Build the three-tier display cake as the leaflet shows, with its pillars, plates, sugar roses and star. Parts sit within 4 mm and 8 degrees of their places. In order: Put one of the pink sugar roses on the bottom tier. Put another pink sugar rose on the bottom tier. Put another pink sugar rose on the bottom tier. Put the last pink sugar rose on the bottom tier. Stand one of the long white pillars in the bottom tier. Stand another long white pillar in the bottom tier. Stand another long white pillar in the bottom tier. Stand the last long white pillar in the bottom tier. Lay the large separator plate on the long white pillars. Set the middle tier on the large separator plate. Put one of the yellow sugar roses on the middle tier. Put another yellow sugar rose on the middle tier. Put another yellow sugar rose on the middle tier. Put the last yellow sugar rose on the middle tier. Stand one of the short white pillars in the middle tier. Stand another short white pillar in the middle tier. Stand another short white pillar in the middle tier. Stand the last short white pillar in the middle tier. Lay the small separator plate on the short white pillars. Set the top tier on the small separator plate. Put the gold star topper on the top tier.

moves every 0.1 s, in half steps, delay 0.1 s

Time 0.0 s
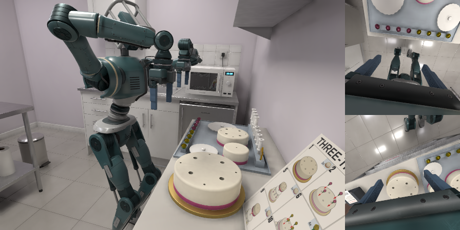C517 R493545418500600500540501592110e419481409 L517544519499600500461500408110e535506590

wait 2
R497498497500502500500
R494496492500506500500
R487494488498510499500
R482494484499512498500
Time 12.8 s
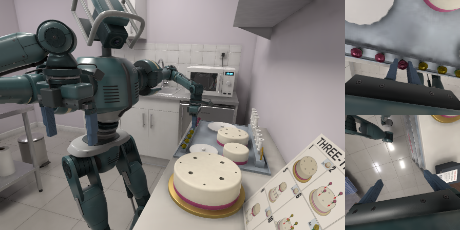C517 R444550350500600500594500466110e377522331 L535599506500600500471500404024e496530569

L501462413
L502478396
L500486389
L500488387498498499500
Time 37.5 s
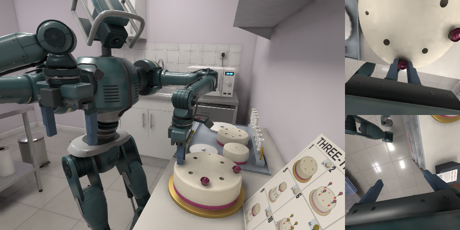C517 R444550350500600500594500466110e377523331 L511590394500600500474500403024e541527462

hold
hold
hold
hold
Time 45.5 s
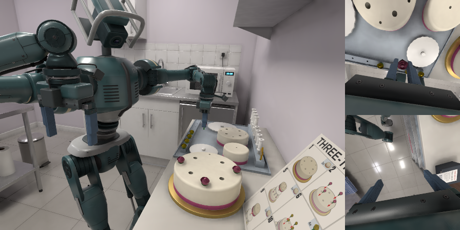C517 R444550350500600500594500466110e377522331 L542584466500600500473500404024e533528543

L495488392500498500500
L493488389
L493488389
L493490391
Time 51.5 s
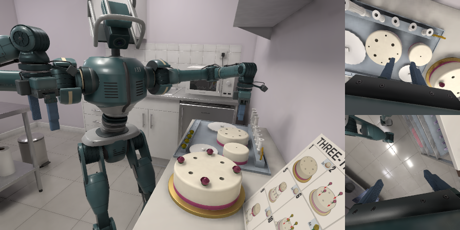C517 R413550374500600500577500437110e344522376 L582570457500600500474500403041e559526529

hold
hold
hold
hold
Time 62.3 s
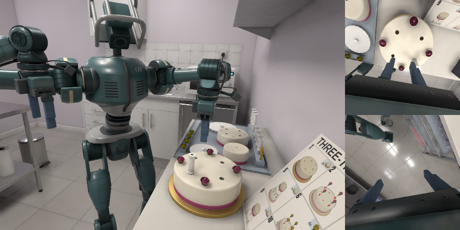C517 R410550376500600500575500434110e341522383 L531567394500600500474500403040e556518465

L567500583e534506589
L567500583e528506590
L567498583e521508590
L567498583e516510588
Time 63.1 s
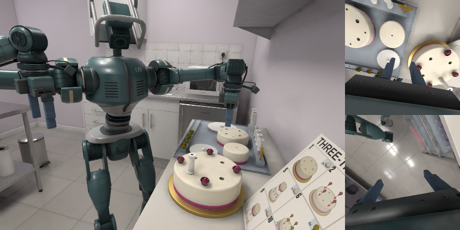C517 R410550377500600500575500434110e341522383 L560567430500600500473500404040e566522504

L567500583e490510574
L567500583500500500500
L567498583
L567500583
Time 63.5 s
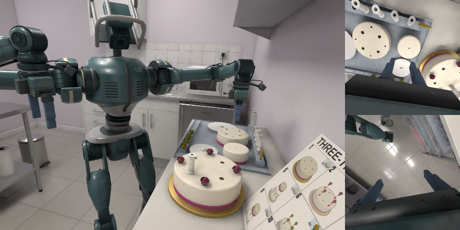C517 R410550377500600500575500434110e341522383 L575567447500600500473500404040e564524521

L567500583500502500500
L567500583
L567500583
L567500583
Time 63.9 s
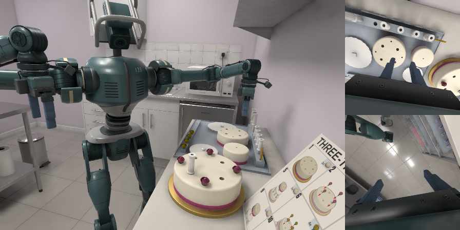C517 R410550377500600500575500434110e341522383 L589567465499600500472500404040e560527532

L567498583
L567498583
L567500583
L568500581501502498500
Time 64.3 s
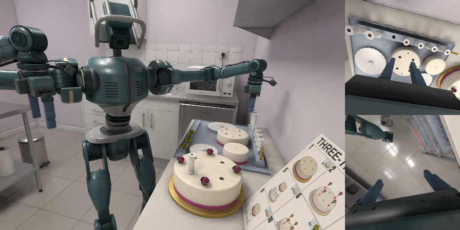C517 R410550377500600500575500434110e341522383 L604566482499600500472500404040e557529539

L568500581
L557510569
L538526547
L520528525
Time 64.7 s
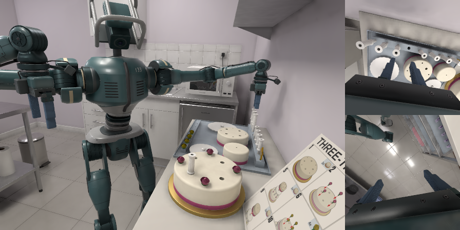C517 R410550377500600500575500434110e341522383 L617567499500600500471500404040e557529540

L508516509
hold
hold
hold
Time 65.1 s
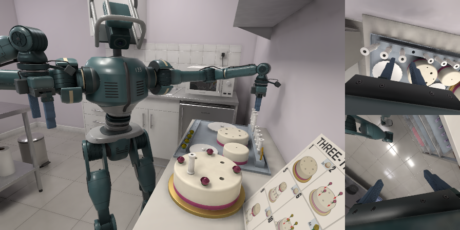C517 R410550376500600500575500434110e341522383 L620571502500600500471500404040e557529541

hold
L500518500
L500536500
L500544500
L500540500
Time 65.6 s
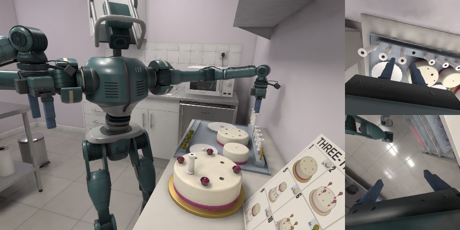C517 R410550376500600500575500434110e341522383 L620574502500600500471500404040e556530541

L500536500
L500530500
L500518500
hold
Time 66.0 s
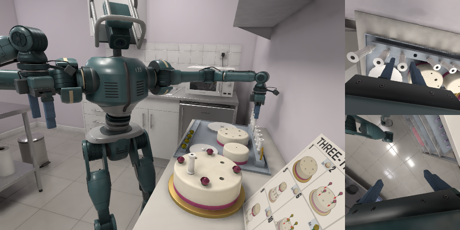C517 R410550377500600500575500434110e341522383 L620582502500600500471500404040e556530542

hold
L500500500500500500477
hold
hold
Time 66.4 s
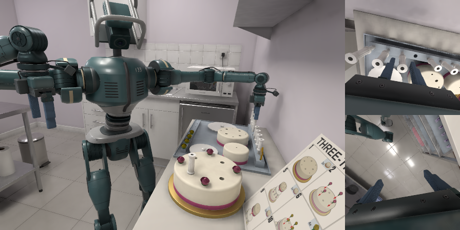C517 R410550377500600500575500434110e341522383 L620583502500600500471500404037e556530542

hold
hold
hold
L500500500500500500494
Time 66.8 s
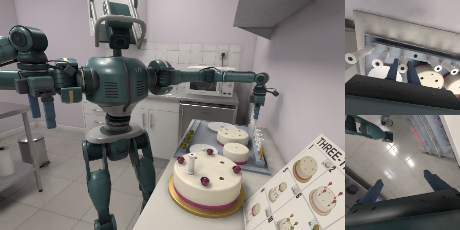C517 R410550377500600500575500434110e341522383 L620583502500600500471500404023e556530542

hold
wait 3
L500480500
L500456500
L498440499
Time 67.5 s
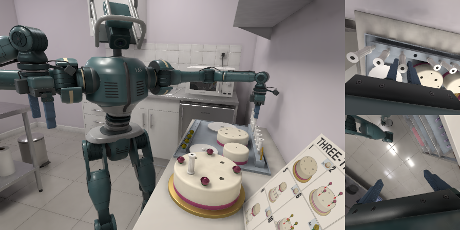C517 R410550377500600500575500434110e341522383 L620580502500600500471500404023e556530542

L497434497
L489426482
L478422462
L465426442
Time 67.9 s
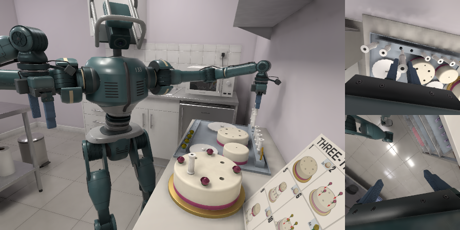C517 R410550377500600500575500434110e341522383 L618565500500600500471500404023e557529540

L455432426e513484470
L449444418e512478466
L447456411
L444472406
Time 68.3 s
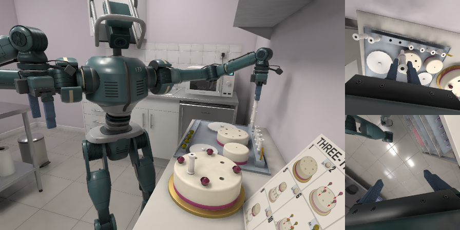C517 R410550377500600500575500434110e341522383 L609552484501600500471501404023e559526535

L443486404499498502500
L443496404
L441500403
L441502403500500500500
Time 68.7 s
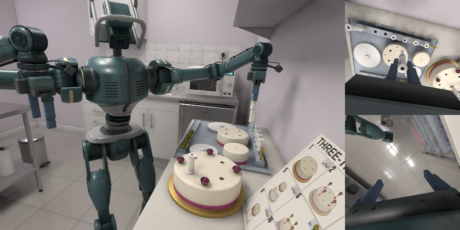C517 R410550377500600500575500434110e341522383 L596549464500600500472500404023e563523526

L442502401e513484437
L444502402e509480436
L441502403e507480429
L441502403500498500500
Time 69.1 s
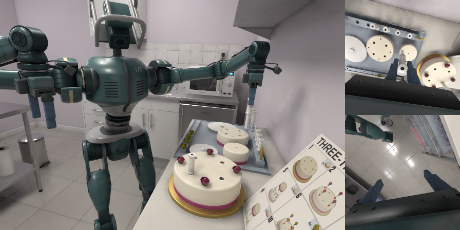C517 R410550377500600500575500434110e341522383 L584550443500600501472501404023e565520513

L443502404
L444502402
L442502401
L441502403e483486416
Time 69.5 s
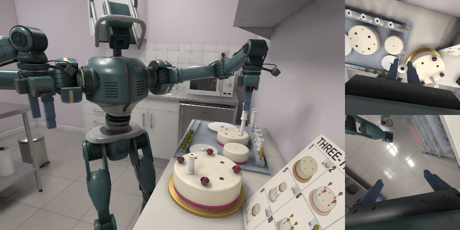C517 R410550377500600500575500434110e341522383 L571550422500600501473501404023e565517496

L443502404e477486416
L441500403498498499500e470486410
L442502401e463490408
L441502403e456492410
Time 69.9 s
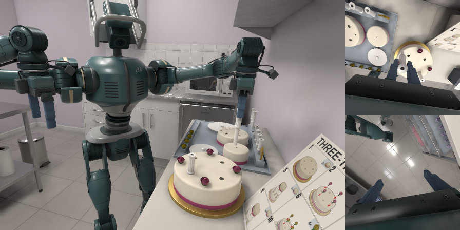C517 R410550377500600500575500434110e341522383 L559551401500600501474501403023e560515476

L441506403e448494409
L443510404e439498409
L446520409e434502414
L462534432500498500500
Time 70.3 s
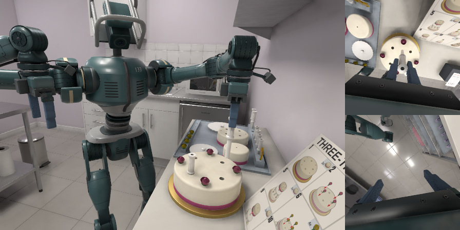C517 R410550377500600500575500434110e341522383 L546553381500600501474501403023e549513456

L478542460
L494530486
hold
hold
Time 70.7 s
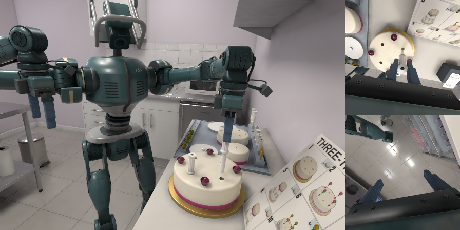C517 R410550376500600500575500434110e341522383 L542559374500600501475501403023e541516447

hold
L502508499
L503518497
L503522497
L501520498
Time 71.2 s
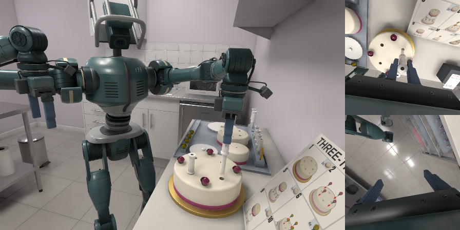C517 R410550377500600500575500434110e341522383 L542561373500600501475501403023e541517447

L501520498
L500522500
L500532500
L500544500
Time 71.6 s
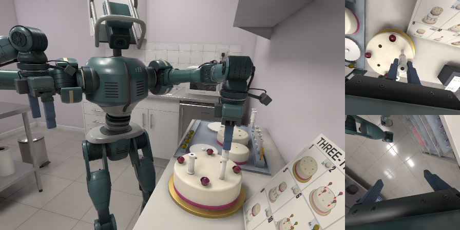C517 R410550377500600500575500434110e341522383 L542565373500600501475501403023e542519447

L500552500
L502554501
L500552500
L500544500
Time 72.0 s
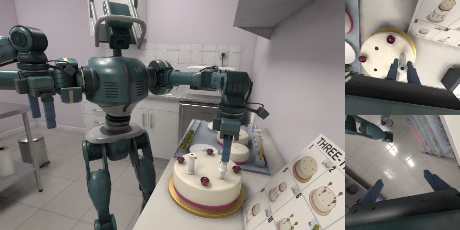C517 R410550376500600500575500434110e341522383 L543576373500600501475501403023e543525448

L501528498
hold
hold
L500500500498500499517
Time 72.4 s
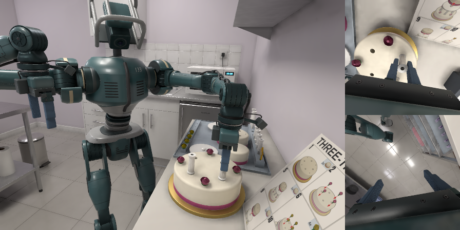C517 R410550377500600500575500434110e341522383 L542582373500600501475501403023e544528448

hold
hold
hold
L500498500e500490500
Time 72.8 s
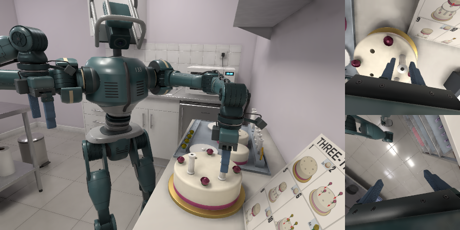C517 R410550377500600500575500434110e341522383 L543582373500600500475500403040e544528448

L500486500
L500470500
L498456499
L501448504
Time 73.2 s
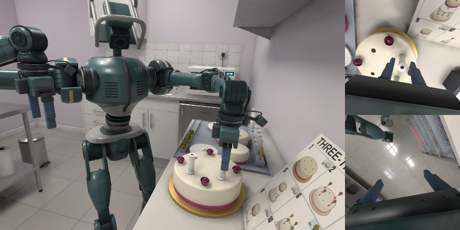C517 R410550376500600500575500434110e341522383 L543579373500600500475500403040e544526448

L515448527
L532454555
L546472578
L552490591502502501500e558494586
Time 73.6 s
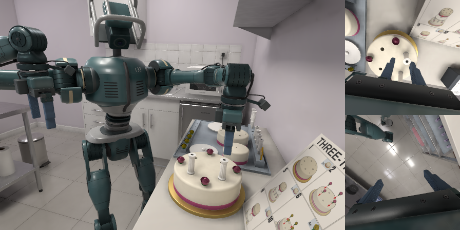C517 R410550376500600500575500434110e341522383 L546568379500600500475500403040e548521453

L555498596
L554500598
L553500595
L553502595
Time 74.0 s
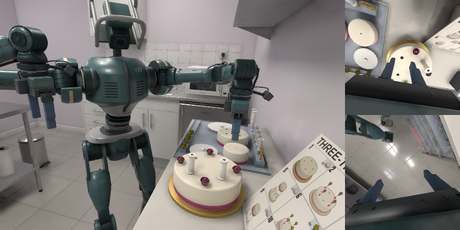C517 R410550376500600500575500434110e341522383 L557567398500600500474500403040e560521473

L555500596
L555500596500502500500e518502595
L553500595
L553500595
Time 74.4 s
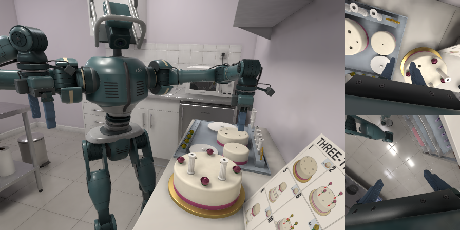C517 R410550376500600500575500434110e341522383 L569567419500600500474500404040e565523493

L553500595
L555500596
L555498596
L553498595502502501500
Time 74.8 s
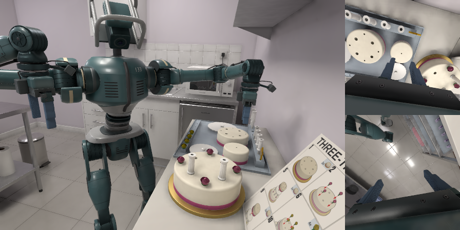C517 R410550376500600500575500434110e341522383 L580567439500600500473500404040e566525512

L555500596
L553500595
L553500595500500500500
L553500595
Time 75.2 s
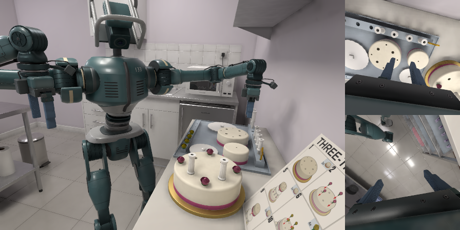C517 R410550377500600500575500434110e341522383 L592566459500600500472500404040e563527526

L555500596
L555500596500502500500
L553500595
L553498595
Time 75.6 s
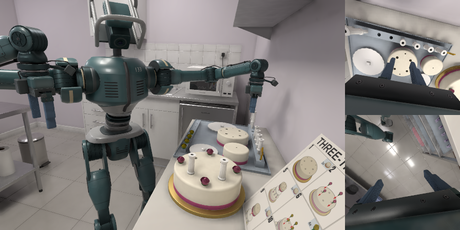C517 R410550376500600500575500434110e341522383 L603566479500600500472500404040e558529537

L555498596
L553500595
L553500595
L552502591
